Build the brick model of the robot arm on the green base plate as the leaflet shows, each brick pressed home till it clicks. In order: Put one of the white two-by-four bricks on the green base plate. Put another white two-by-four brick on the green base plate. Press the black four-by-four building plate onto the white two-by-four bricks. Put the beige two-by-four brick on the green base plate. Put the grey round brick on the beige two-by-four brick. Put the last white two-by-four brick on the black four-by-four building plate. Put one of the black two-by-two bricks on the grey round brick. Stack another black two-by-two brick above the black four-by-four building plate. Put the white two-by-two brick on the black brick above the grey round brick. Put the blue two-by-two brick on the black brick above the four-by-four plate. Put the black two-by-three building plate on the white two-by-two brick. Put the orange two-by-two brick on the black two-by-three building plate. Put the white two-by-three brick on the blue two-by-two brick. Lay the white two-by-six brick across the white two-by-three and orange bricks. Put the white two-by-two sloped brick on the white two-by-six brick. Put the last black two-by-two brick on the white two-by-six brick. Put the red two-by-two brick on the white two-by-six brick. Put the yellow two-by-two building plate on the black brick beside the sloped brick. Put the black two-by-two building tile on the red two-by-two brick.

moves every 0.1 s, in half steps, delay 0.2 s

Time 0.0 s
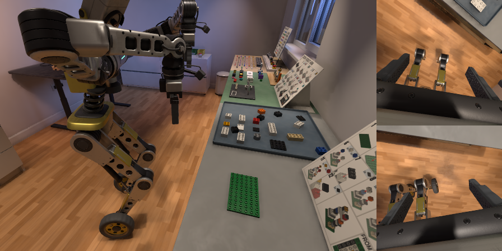C531 R488576395500600500509500400110e433510350 L500551474500600500509500400110e476519538

hold
B500500496
B499500487
B498500474
R498500498 B497500461
L500500498 B496500449
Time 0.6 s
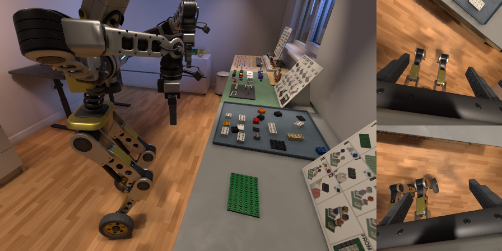C531 R485576392500600500505500400110e428510349 L500551470500600500505500400110e478519535

B495500440
R500500498 B495500432
L500500498 B495501427
L500500498 B494501425
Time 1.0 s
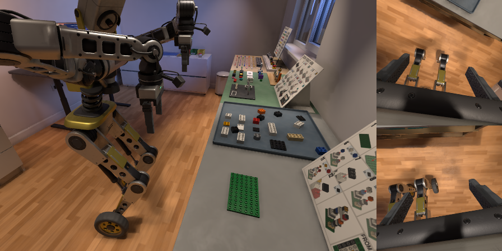C531 R468576378500600500488500401110e404511346 L496551453500600500488500401110e487519520

R498500500 B494500425
B495500427
R500500500 B495500431
B495501438
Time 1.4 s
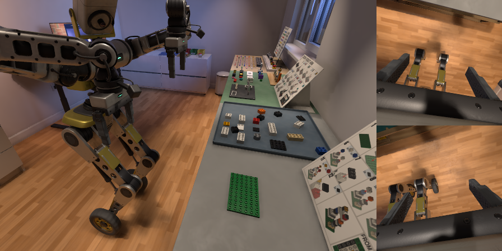C531 R443576365500600500466500406110e374511348 L487551431500600500466500406110e493519499

B496501447
L500500502 B497500458
R502500500 B498500470
R502500500 B499500484
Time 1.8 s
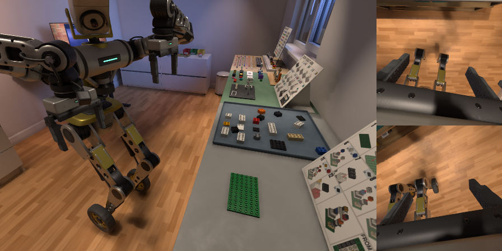C531 R424576359500600500451500413110e353511354 L478551417500600500451500413110e495519483

R504500502 L502500502 B502500494
B510500495
L502500500 B523500489
B536499482
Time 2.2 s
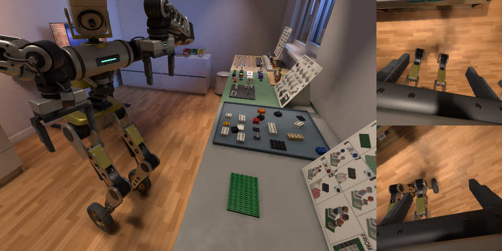C531 R421576358500600500448500415110e350510354 L477551414500600500448500415110e497519479

R502502498 B546499477
B554499472
B560498469
B564498467
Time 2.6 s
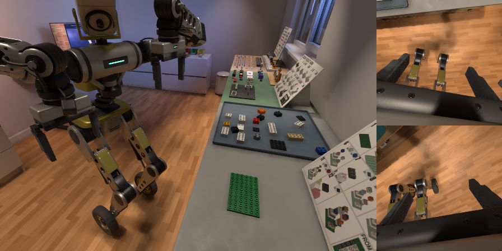C531 R430576346500600500442500418110e358511347 L489551399500600500442500418110e513519462

B565498467
R498500500 B563498468
B558498471
B550499474
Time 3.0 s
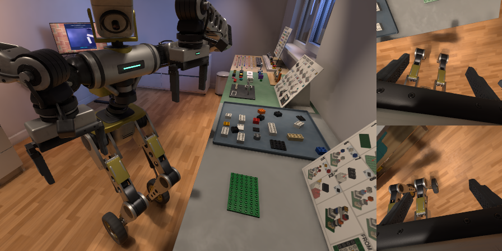C531 R440576327500600500435500424110e369511336 L505551374500600500435500424110e534519435

B541499479
B530499485
R500498500 B518500491
hold
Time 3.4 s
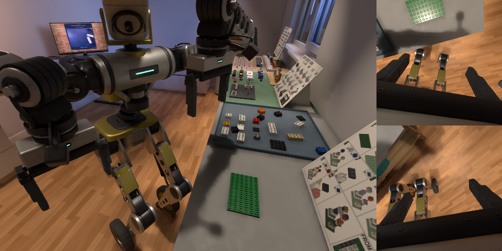C531 R446576314500600500430500429110e376511327 L514551356500600500430500429110e547519415

hold
hold
R500502500
hold
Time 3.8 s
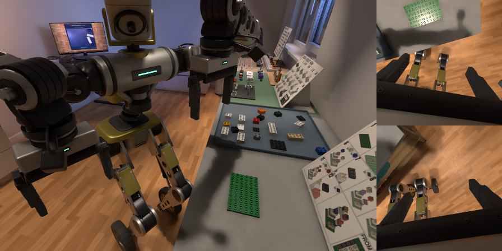C531 R446575313500600500429500429110e376510327 L514551355500600500429500429110e548519414

hold
L503490512500498500470e506486515
L509486525500496500500e511470531
L517508548500494500500e528472557
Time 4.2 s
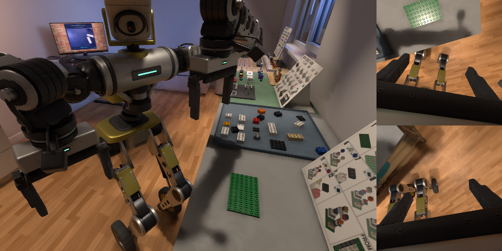C531 R446576313500600500429500429110e376511327 L514550356500600500430500429096e548518415

L526536568500490500500e544494570
L531554579500488500500e550518573
L529560583500488500500
L529562583502486502500
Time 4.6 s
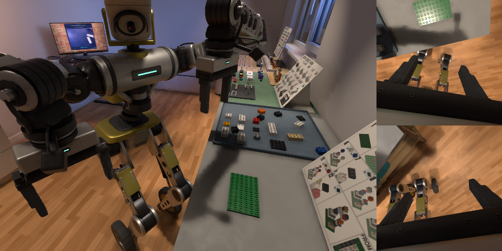C531 R447576313500600500429500429110e376511327 L519556369500600499435500424080e557517429

L531562583502486502500
L531562583500488500500
L529562583500488500500
L529562583502488500500
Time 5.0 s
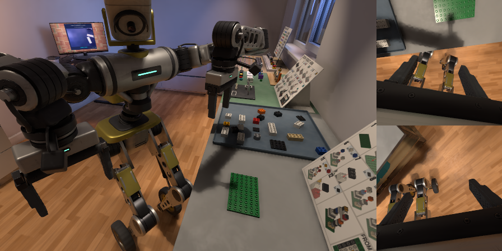C531 R447576313500600500429500429110e376511327 L526570387500600499442499418080e565525447

L531562583502486500500
L531562583500486500500
L529562583500488500500
L529560581502488500500
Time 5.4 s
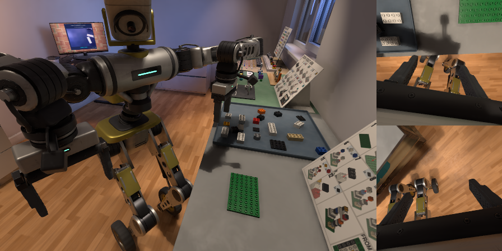C531 R447576313500600500429500429110e376511327 L532583405500600499451499413080e568534468

L529560581502488500500
L529562583500488500500
L531562583500486500500
L531562583500486500500
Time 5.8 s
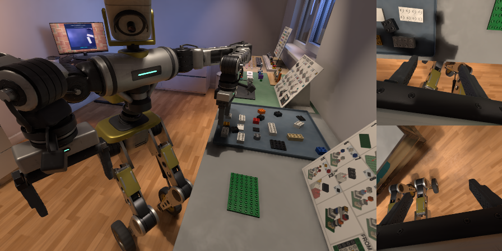C531 R447576313500600500429500429110e376511327 L538597423500600500459500409080e561542492

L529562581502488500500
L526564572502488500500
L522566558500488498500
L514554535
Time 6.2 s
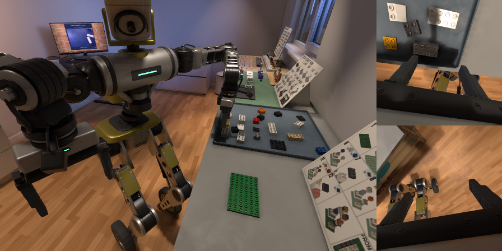C531 R447576313500600500429500429110e376511327 L544611440499600500468500405080e548544511

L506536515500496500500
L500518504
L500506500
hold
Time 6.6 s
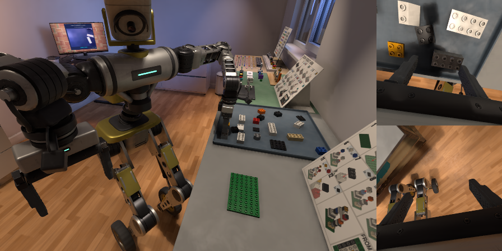C531 R447576313500600500429500429110e376511327 L546619445500600500472500404080e545544514

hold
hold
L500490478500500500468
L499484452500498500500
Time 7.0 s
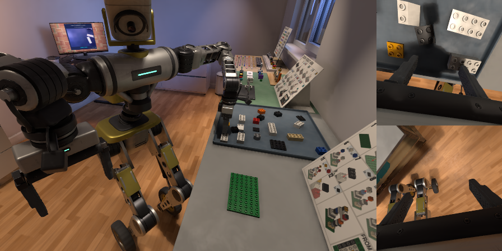C531 R447576313500600500429500429110e376511327 L546619445500600500472500404080e545544514

L500488428
L499498418500496500500
L499508438
L500516466
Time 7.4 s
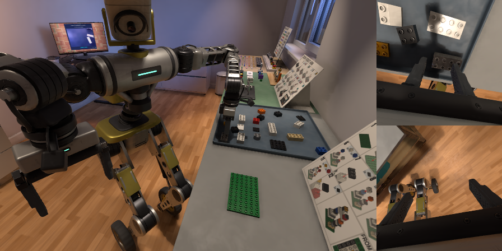C531 R447576313500600500429500429110e376510327 L546617431500600500473500404048e556546501

L501512488
Le503494494
hold
hold
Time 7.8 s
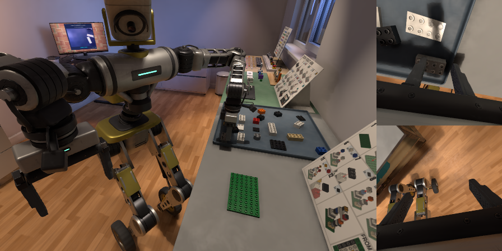C531 R447576313500600500429500429110e376510327 L546619427500600500474500403048e559547496

hold
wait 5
L492496515500500500532
L485492528
L485498526
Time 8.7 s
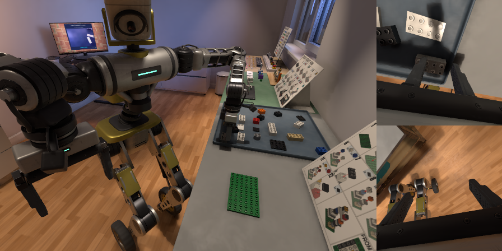C531 R447576313500600500429500429110e376510327 L546619427500600500474500403048e559547497

L490506517
hold
hold
L500500500
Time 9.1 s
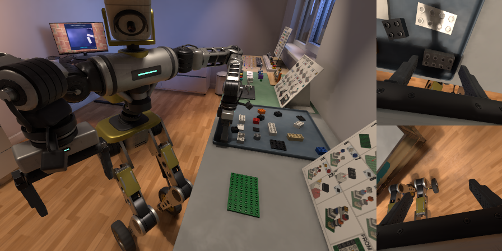C531 R447576313500600500429500429110e376510327 L543619432500600500474500403080e556546501

hold
L500502500
L500514500
L500524500
L500522500
L500514500
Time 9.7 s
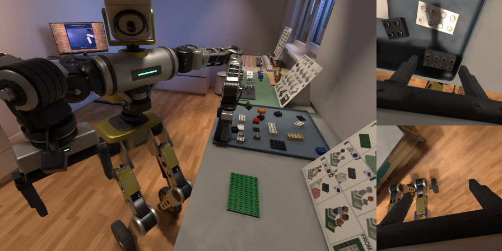C531 R447576313500600500429500429110e376510327 L543621432500600500474500403080e557547500

hold
L500502500
hold
L500500500500500500471
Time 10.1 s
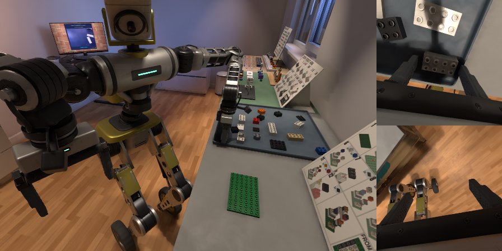C531 R447576313500600500429500429110e376510327 L543624432500600500474500403080e557548500

hold
hold
hold
L500492500
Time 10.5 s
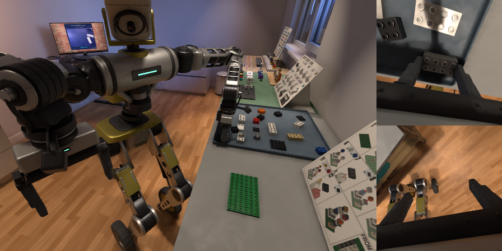C531 R447576313500600500429500429110e376510327 L543624432500600500474500403063e557548500

L500476500
L500462500
L498454500
L500462500
L500482500
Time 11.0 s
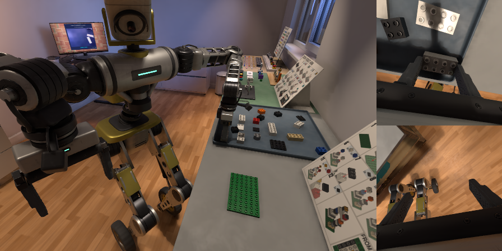C531 R447576313500600500429500429110e376510327 L543618432500600500474500403063e556546501

hold
hold
L503484488
L505468469
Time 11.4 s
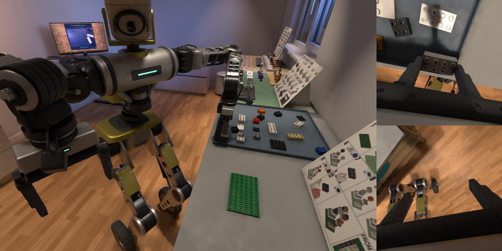C531 R447576313500600500429500429110e376510327 L543614432500600500474500403063e556546502

L511472438
L515486414
L517496400e545496394
L517500398
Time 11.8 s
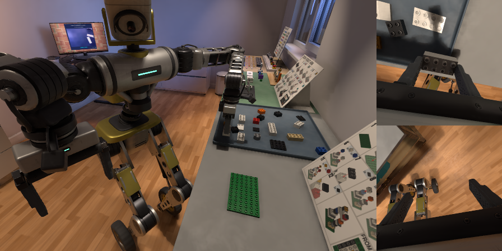C531 R446576313500600500429500429110e376510327 L545609423500600500474500403063e562546489

L517502400
L517502398
L517502398
L515502398
